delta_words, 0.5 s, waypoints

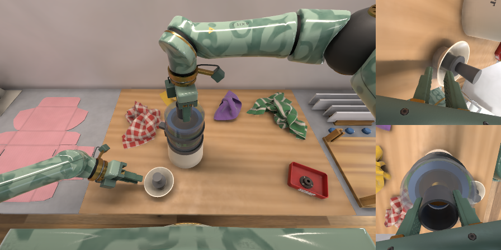R -11 381 325, 0 100 0, 22 0 -97, 48. L -183 593 185, 70 72 1, 72 -70 0, 20. Base. Head 0 54. Camera 661, 0 81 58, 100 0 0

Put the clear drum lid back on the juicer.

R right 1 down 4 near 1 cw 29 close 10 L right 0 B500500500
